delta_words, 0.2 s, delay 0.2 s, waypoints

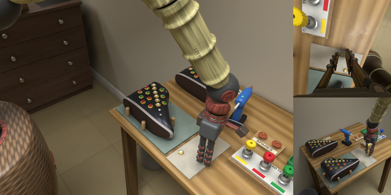R 194 656 511, 0 100 0, -57 0 -82, 25. Camera 694, 0 63 78, 100 0 0

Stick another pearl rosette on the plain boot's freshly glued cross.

R left 1 away 2 tipright 1
